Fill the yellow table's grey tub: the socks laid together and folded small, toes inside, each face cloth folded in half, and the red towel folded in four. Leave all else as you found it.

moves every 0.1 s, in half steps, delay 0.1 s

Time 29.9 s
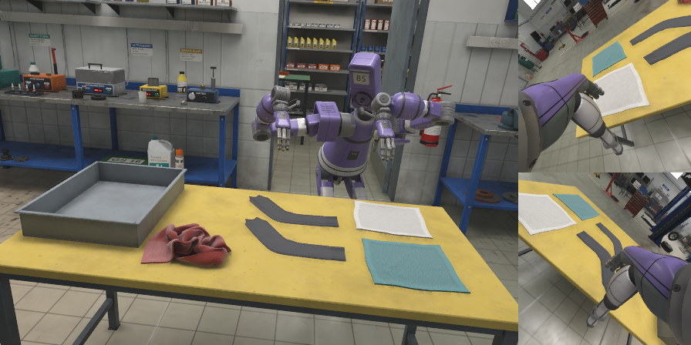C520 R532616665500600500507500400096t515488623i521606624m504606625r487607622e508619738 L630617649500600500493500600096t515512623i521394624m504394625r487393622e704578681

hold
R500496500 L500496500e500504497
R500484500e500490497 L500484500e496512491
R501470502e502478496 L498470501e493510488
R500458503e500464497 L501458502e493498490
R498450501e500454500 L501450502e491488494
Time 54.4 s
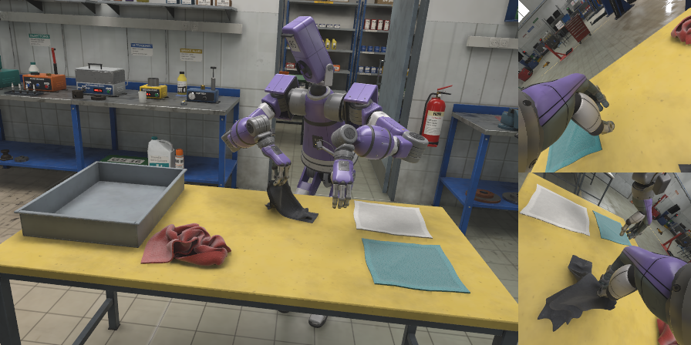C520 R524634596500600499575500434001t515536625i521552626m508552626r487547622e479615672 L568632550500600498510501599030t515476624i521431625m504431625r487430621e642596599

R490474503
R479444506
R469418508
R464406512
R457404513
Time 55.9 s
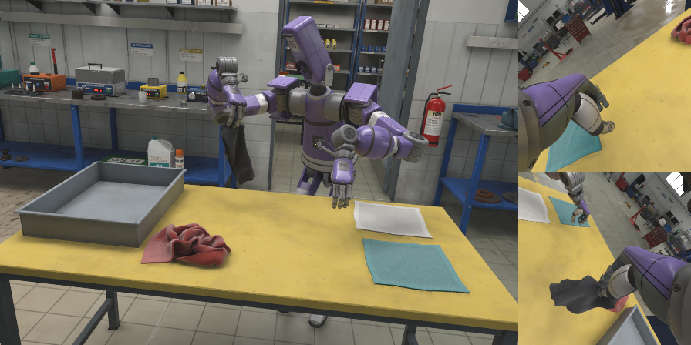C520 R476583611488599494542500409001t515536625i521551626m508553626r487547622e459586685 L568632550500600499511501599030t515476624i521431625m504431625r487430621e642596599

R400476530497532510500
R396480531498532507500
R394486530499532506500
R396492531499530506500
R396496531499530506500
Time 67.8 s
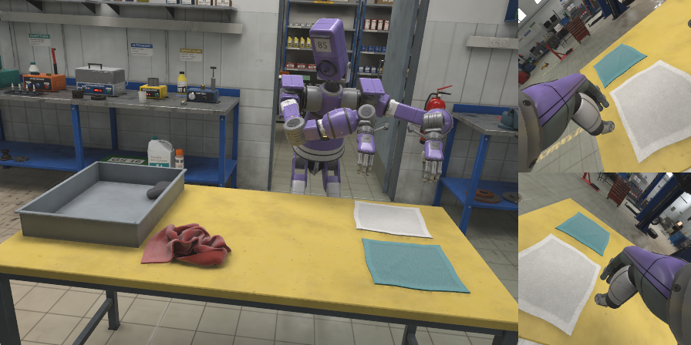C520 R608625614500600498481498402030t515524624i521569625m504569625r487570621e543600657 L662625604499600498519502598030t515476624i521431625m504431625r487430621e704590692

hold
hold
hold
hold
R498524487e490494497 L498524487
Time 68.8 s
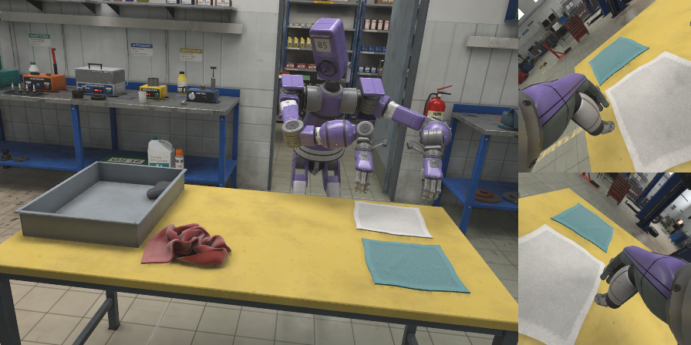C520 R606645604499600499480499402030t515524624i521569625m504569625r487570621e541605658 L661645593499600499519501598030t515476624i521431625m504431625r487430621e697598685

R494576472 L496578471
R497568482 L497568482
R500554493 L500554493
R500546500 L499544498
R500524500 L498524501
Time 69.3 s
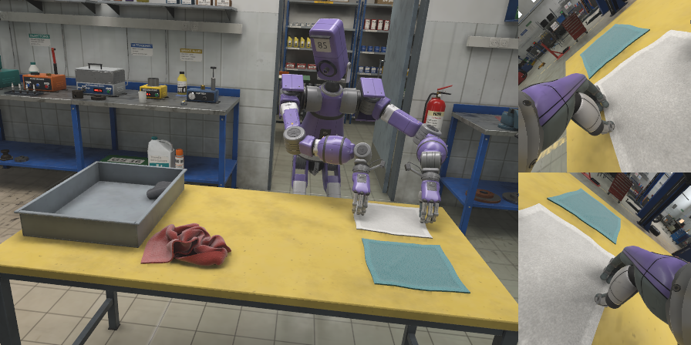C520 R605662600500600498480498402030t515524624i521569625m504569625r487570621e543612661 L660662589500600499520501598030t515476624i521431625m504431625r487430621e691606682

L500508500
R500506500t500501500r500498500
Rt501507499i500497500m500499500r500495500
Rt501514497i500493498m500497499 Lt501498500i500502500m500502500r500502500
Rt502522494i500488497m500494499 Lt501496500i500504500m500504500r500505500
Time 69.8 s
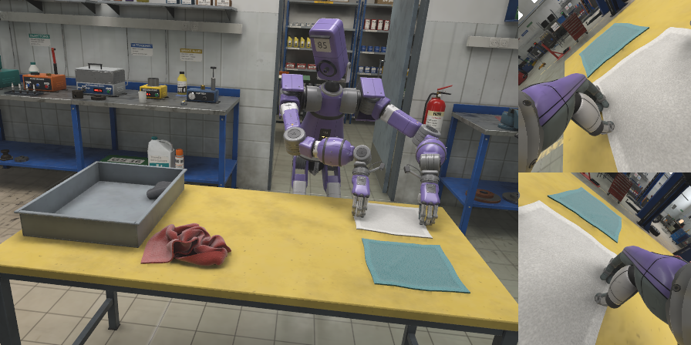C520 R605662600500600498480498402023t515530623i521567625m504568624r487566621e543612662 L660662588500600498520502598029t514476624i521431625m504431625r487431621e691606682

Rt502523492i500486496m500492498r500497500 Li500504500m500504500
Rt502517494i500489497m500493499r500497500 Lt501496500i500505500m500504500r500505500
Ri499491498m500495499r500496500 Lt500496500i500505500m500504500r500505500
Rt501512495i499490497m500495499r500496500 Lt500496500i500505500m500504500r500505500
Rt501513494i499489496m500495499r500496500 Lt500496500i500505500m500504500r500505500
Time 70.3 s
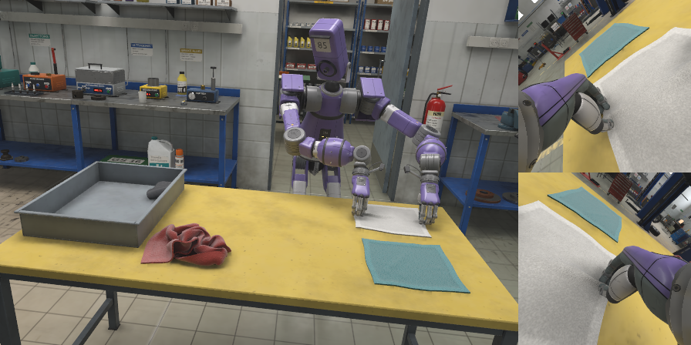C520 R605663600500600498480498402002t516543620i520559624m504560623r487561621e543612662 L660662588500600498520502598018t515471624i521438625m504438625r487439621e691606682

Rt502514494i500488496m500495499r500497500 Lt500496500i500505500m500504500r500505500
Rt502515494r500498500 Lt500495500i500505500m500504500r500505500
Ri500487496m500496499r500498500 Lt500495500i500505500m500504500r500505500
Rt501516493i499486496m500496499r500498500 Lt500495500i500506500m500504500r500505500
Rm500495499r500498500 Lt500495500i500506500m500504501r500505500
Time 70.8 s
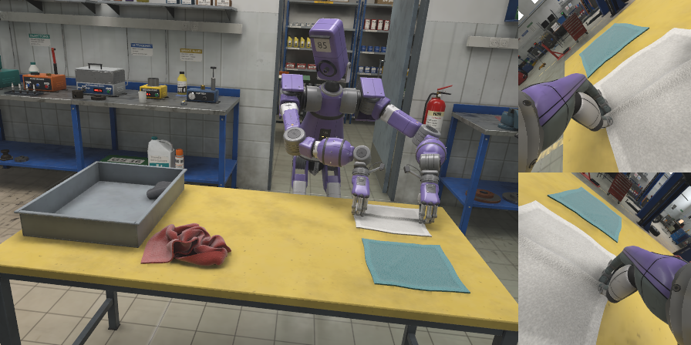C520 R605662600500600498480498402000t517543621i521559624m504558623r487557622e543612662 L660662588500600498520502598006t515465625i521445626m504444625r487447622e691606682

Rt501517493i499485495r500498500 Lt500495500i500507499m500504500r500505500
Rt502518492m500495498r500498500 Lt500493500i500507498m500505500r500505500
Rt502519492i499485494m500495498r500498500 Lt500497499i500504499m500506500
Ri499484494m501494498 Lm500506500
Lt501489497i499507498m500502498
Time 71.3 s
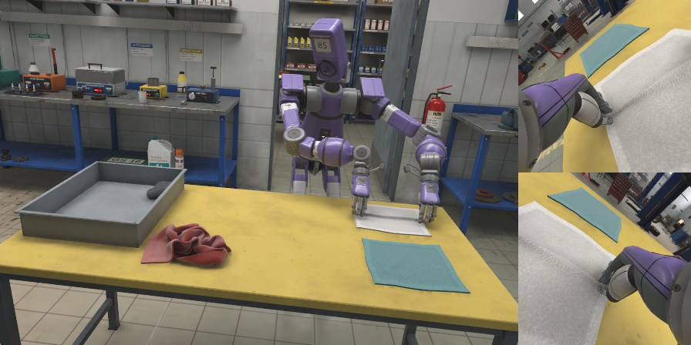C520 R605662600500600498480498402000t516543622i520559625m504556624r487554622e543612662 L660662588500600498520502598002t515465625i521447626m504450626r487453622e691606682

Rt502519491r500499500 Lt502478493i499512495m500504497
Ri500483494 Lt503468487i498518492m501506495
Lt504466485i498520491m501508495
R499500498t502520491m500494498r500499500 L501504502
R500478500 L501482502
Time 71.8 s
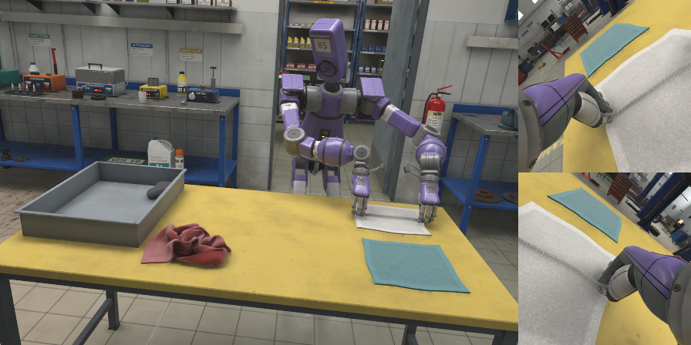C520 R605662600500600498480498402000t516543622i521559625m505556624r487553622e543612662 L660662589500600498520502598000t514462625i522447626m505449625r487453622e691606682

R500450500i499483493r500499500e493474488 L502454499
R500420500t502521490i499482493m500494497r500499500e494458482 L502420499
R497402500e496454481 L500402500
R497394500e497452482 L497394500
R493396498e497450482 L492394499
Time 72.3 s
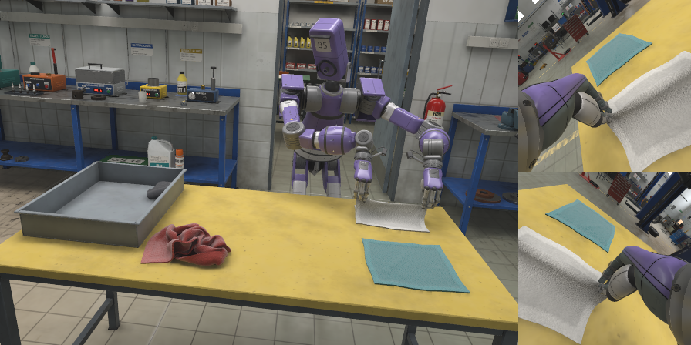C520 R605641600500600498480498402000t516543622i521559626m504555624r487552622e541602658 L660642588500600498519502598000t514462625i521447626m505449625r487453622e694598682

R478400491m500493497e484450485 L478398497
R459408486 L460408497
R436426478498494501500t502522490 L436426495497494500500
R420442473496486501500r500499500 L418442491496486501500e469478463
R408464467494484499500 L406464491494484499500
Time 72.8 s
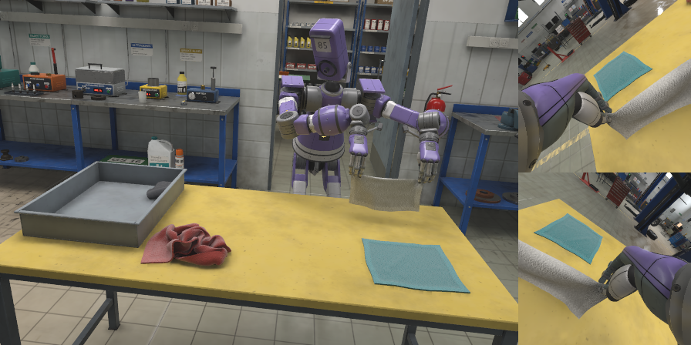C520 R592619595500600496485496401000t516543622i521559626m504555624r487552622e531592655 L647619587500600496514504599000t514462625i521447626m505449625r487453622e690591675

R403476465494484499500 L403476491494484499500
R402484466496486501500i499481493e420494520 L401484492496486501500
R402484466496488501500e424490522 L400484490496488501500
R403484465496488498500e432492523 L403484491494488499500m500508496
R402486466496486498500t502523489i500481492 L403486491494486499500
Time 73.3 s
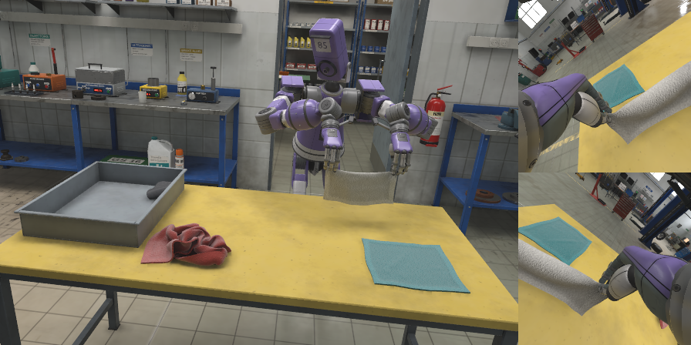C520 R565614586501600492498492400000t516543623i519559626m504554624r487551622e510590661 L620614585501600492501508600000t514462625i521447626m504449625r487453622e674589663

R402484466494486499500 L401484492494486499500
R399484466496488501500 L398484491494488499500
R402484466496488501500 L403484491494488499500
R402484466494486499500 L401484492496486501500e408478474
R402486466494486499500 L401484492496486501500e403474481
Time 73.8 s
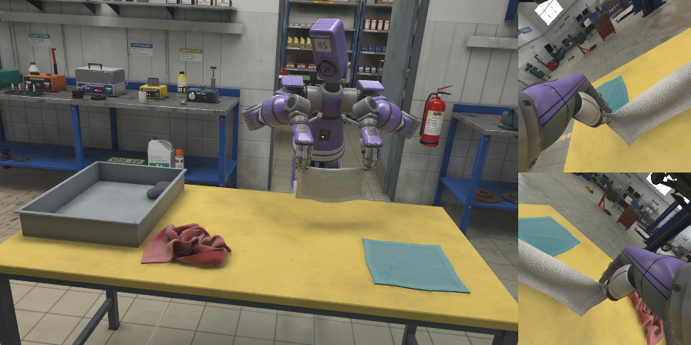C520 R539609576502599488511488401000t516543623i519559626m504554624r487551622e498589667 L593609582502599487489513599000t513462625i521447626m504449625r487453622e650586654

R402484466494488499500 L403484491494488499500e398476487
R405484467493488500500 L403484491494488499500e394474495
R409486469494488502500 L410488493494488499500e398468501
R422486473496490501500 L424486495496490501500e415462507
R444490479497492500500 L444490495497492500500e433464511
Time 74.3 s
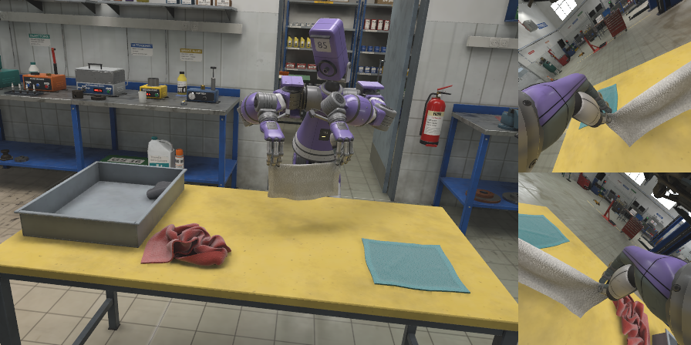C520 R514605568504599484522483404000t516543623i519559626m504554624r487551622e495585668 L569605580504599484478517596000t513461625i521447626m504449625r487453622e623578653

R473496490498496501500 L473494498
L492498499
R500500500
hold
hold
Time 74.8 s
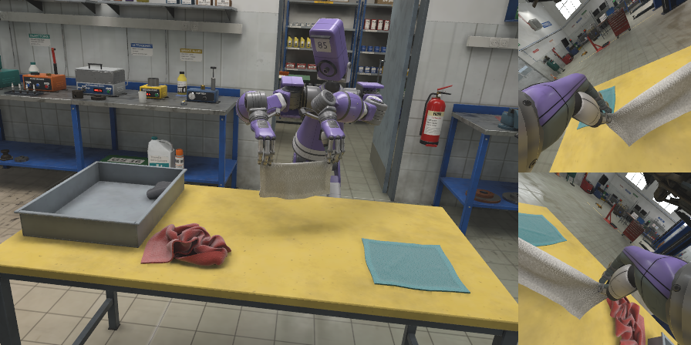C520 R511605566504598483524483404000t516543623i519559626m504554624r487551622e496584667 L565605580504598483476517596000t513461625i521447626m504449625r487453622e619575654

hold
hold
hold
hold
hold
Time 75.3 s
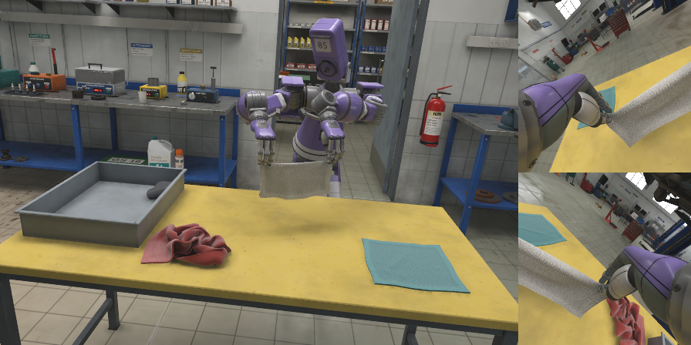C520 R511605566504598483524483404000t516543623i519559626m504554624r487551622e496584667 L565605580504598483476517596000t513461625i521447626m504449625r487453622e619575654

hold
B502497498
B504493496
B505490494
B506487493
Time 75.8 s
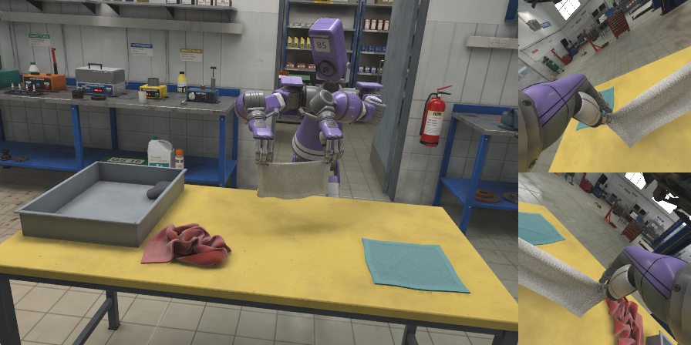C520 R506605566504598483523483404000t516543623i519559626m504554624r487551622e492584667 L561605579504599483477517596000t513461625i521447626m504449625r487453622e615575652

B508483491
B510480489
B511477488
B513474486
B514472485
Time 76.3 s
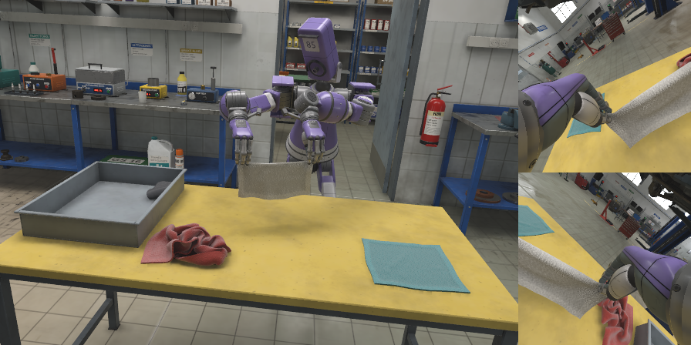C520 R488605564503598483519483403000t516543623i519559626m504554624r487551622e478584666 L543605575503599483481517597000t513461625i521447626m504449625r487453622e600575646

B515469483
B515468482
B517465481
B517464481
B518463480
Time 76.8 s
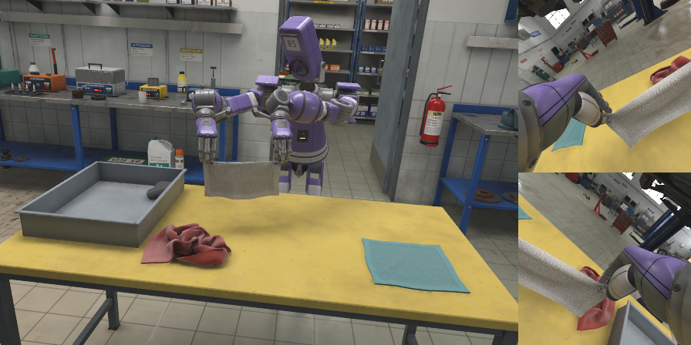C520 R457605563502598483512483402000t516543623i520559626m504554624r487551622e454584666 L513605570502598483488517598000t514461625i521447626m504449625r487453622e575575638

B519461479
B519460478
B519460479
B519460479
B518461479
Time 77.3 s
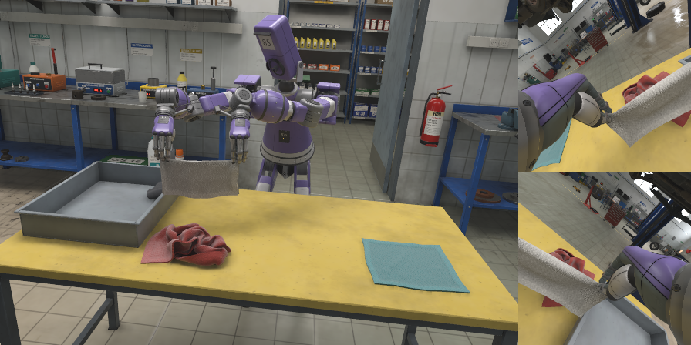C520 R421605565501598483504483402000t516543623i520559626m504554624r487551622e426584667 L477605567501598483496517598000t514461625i521447626m504449625r487453622e544575630

B518462479
B519462479
B518462479
B517464480
B516465481
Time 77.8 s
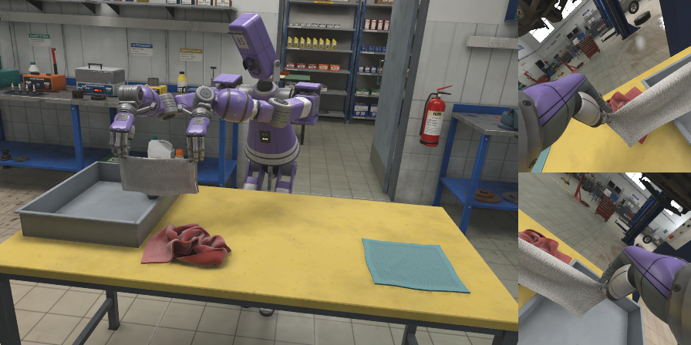C520 R386605570500598483496483402000t516543623i520559626m504554624r487551622e399584671 L442605567500599483503517598000t514461625i521447626m504449625r487453622e514575624

L501498502 B516468483
B515470484
B514472485
B512474486
B511478488
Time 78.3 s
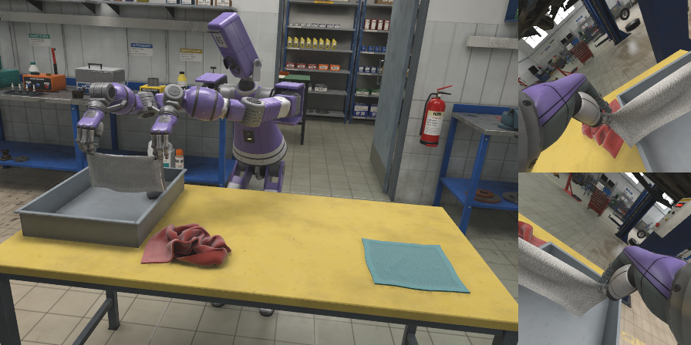C520 R359605575499598483490483402000t516543623i520559626m504554624r487551622e379584675 L415605569499599483509517598000t514461625i521447626m504449625r487453622e491575622

B509481489
B508484491
B506487493
B505491495
B503494496
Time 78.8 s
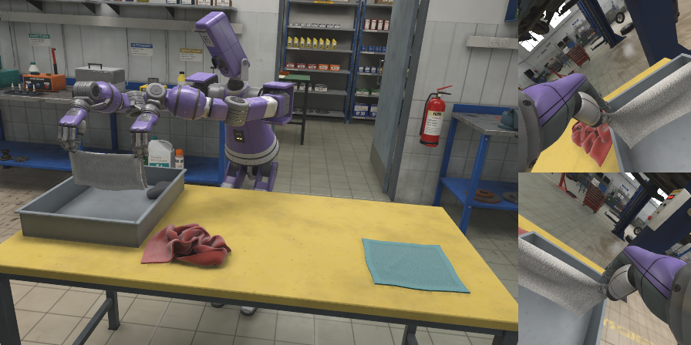C520 R346605578498598483487483402000t516543623i520559626m504555624r487551622e369584678 L401605571498598483512517598000t514461625i521447626m504449625r487453622e479575621

B501497498
hold
hold
hold
hold
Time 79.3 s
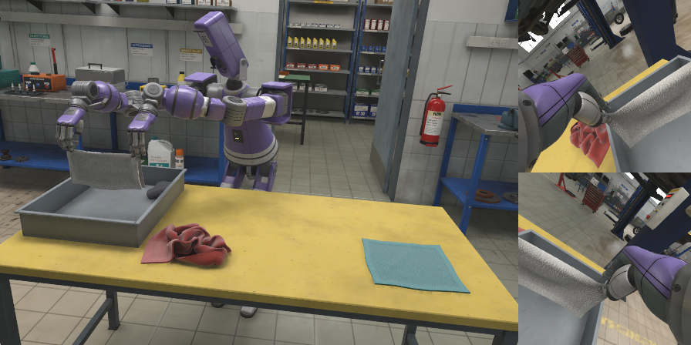C520 R345605579498598483487483402000t516543623i520559626m504555624r487551622e368584678 L401605571498598483513517598000t514461625i521447626m504449625r487453622e478575621

hold
hold
hold
hold
hold
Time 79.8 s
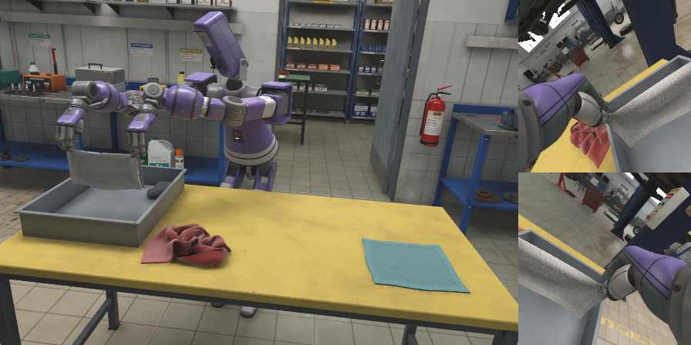C520 R345605579498598483487483402000t516543623i520559626m504555624r487551622e368584678 L400605571498598483513517598000t514461625i521447626m504449625r487453622e477575621

hold
hold
hold
hold
hold
hold
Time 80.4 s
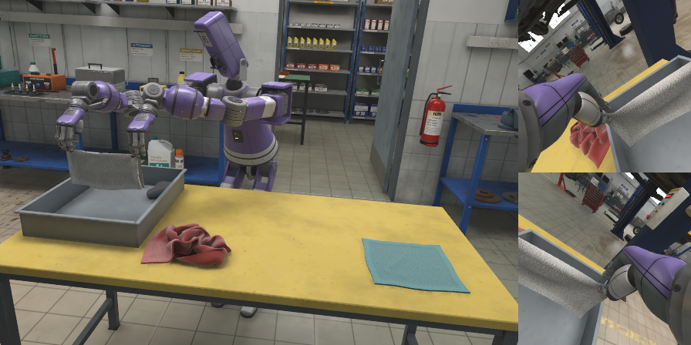C520 R345605579498598483487483402000t516543623i520559626m504555624r487551622e368584678 L400605571498598483513517598000t514461625i521447626m504449625r487453622e477575621

R500504497 L499504498
R499524486 L499526488e500500500
R497550472500498500500 L499552476500498500500e498502501
R495576461 L498574461e492514506
R495590454500498500500 L497588460500498500500
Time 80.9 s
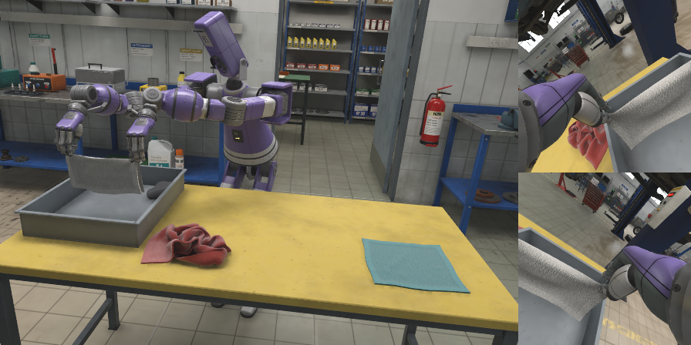C520 R344612575498598483488483402000t516543623i520559626m504555624r487551622e372586673 L400612568498598483512517598000t514461625i521447626m504449625r487453622e476576622

R495590464 L497590470
R497590482 L499592486
R499576516497500502500 L501576514497500502500
R503564540494500502500 L504564542494500502500
R505556559491500502500 L506558558493500500500
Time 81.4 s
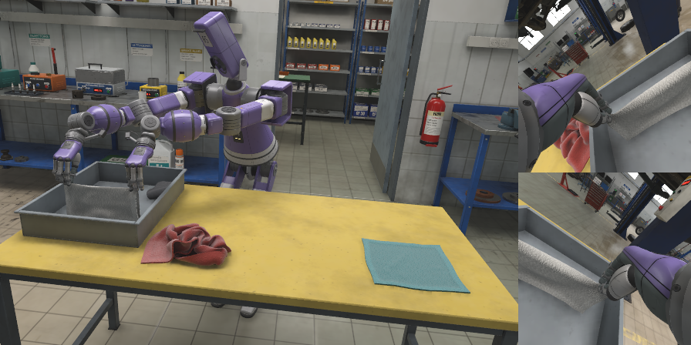C520 R344635571498598482489482402000t516543623i520559626m504555624r487551622e374597674 L400635565498598482511519598000t514461625i521447626m504449625r487453622e477588623

R508556567491500502500 L508556564493500500500
R507558570493500500500e462544596 L508558567491500502500
R507554565490500500500e471532587 L507554562490500500500
R507552562488500501500 L506552561490500500500e506544511
R507550562487498500500 L506550561488500501500e505552516
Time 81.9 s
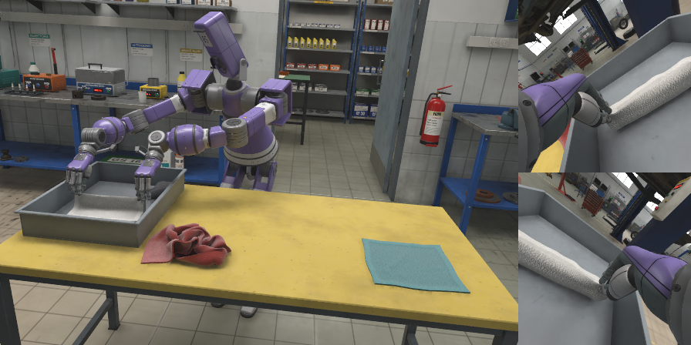C520 R346650588496596473489473404000t516543622i520559626m504555624r487551622e365609698 L402650582497596473511527596000t514461625i521447627m504449625r487453622e481599623

R508542557489498498500 L505544554488500501500e504552519
R506536551493500500500 L506538548492500499500e503548520
R504522532496500501500 L503524530496500501500e501532514
hold
L501502502
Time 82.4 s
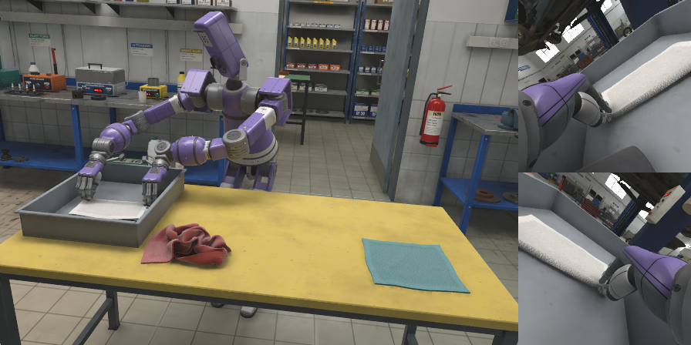C520 R347659600496594466490466407000t516543622i520559626m504555624r487551622e363612711 L403659593495594466510535593000t514461625i521447627m504449625r487453622e482609626

hold
hold
Rt502517492i501485494m500496498r500502500 Lt504475489i498516493m501504497r500497500
Rt500501499i501496498m500505500r500510501 L500498500t502493496i500502498m501494499r500492500
Rt499485502i501507499m500513501r500518501 Lt502510499i501486500m500486500r499482501
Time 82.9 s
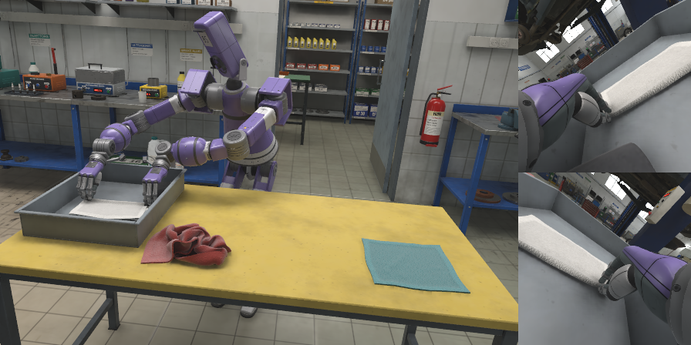C520 R347659600496594466490466407000t517543622i521559626m504556625r487554622e363611711 L403659593495594466510534593000t513461624i519445626m504447625r487450621e482609626

Rt498481502i500510499m500513500r500514500 Lt502515500i502486499m500485500r499479501
Rt499481502i500512500m500510501r500510499 Lt501517501i501484499m500486501r501486500
Rt500491500i500506500m500504500r500504499 Lt500509500i500493499m500493500
Rt500498500 Lt500502500i500498500m500498500
Ri500499500 Li500501500
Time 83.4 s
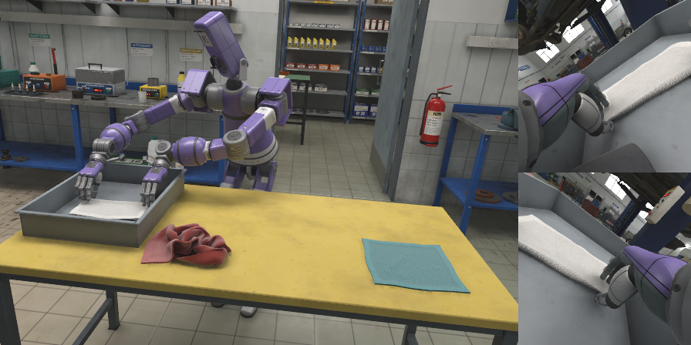C520 R347659599496594466490466407031t515524624i521570625m504570625r487570621e363611711 L403659593496594466510534593031t515476624i521430625m504430625r488431622e482609626

hold
R500498500 L500498500
hold
R498498501
R498498501 L500498500
R500496500 L500496500
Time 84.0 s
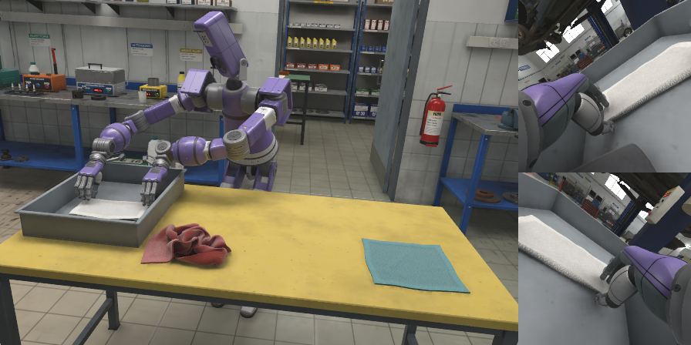C520 R347659600496594466490466407030t515524624i521569625m504570625r487570621e363611711 L403659593496594466510534593030t515476624i521430625m504431625r488431622e482609626

R501478502 L500478503
R500452507 L500454507
R501426512 L501424512
R504406515 L502406513e498456481
R508394514 L507394510e500448477
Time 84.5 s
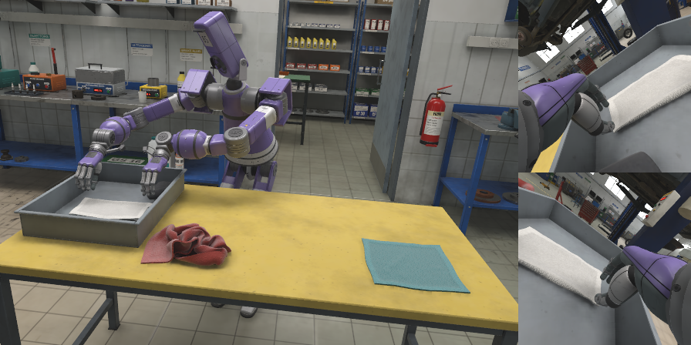C520 R347644602496594466490466407030t515524624i521569625m504570625r487570621e360606715 L403644596495594466510534593030t515476624i521430625m504431625r488431622e483603623

R516396511 L515396506e505436474
R542420496503504498500 L538420487505504496500e535440463
R570450477509510496500 L565450461509510496500e573460455
R592478463512512496500 L585478441512512496500e601480454
R599492458513512498500 L592494436512512496500e609490462
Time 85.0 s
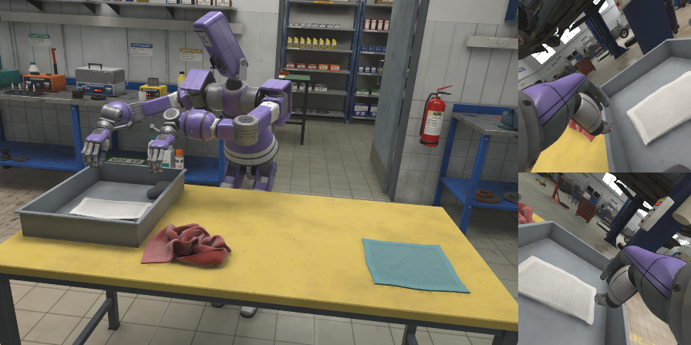C520 R361626599496596471484471406030t515524624i521569625m504570625r487570621e359602709 L416626589496596471517529594030t515476624i521430625m504431625r488431622e497591613

R597498459510514497500 L589498438512512496500e608500474
R599500458510514497500 L590500437512512496500e608506484
R599500458512512496500 L591500434513512498500e604502492
R600498457512512496500 L591498434512512499500e599496498
R597500459510512497500 L590500437510512497500e592490503
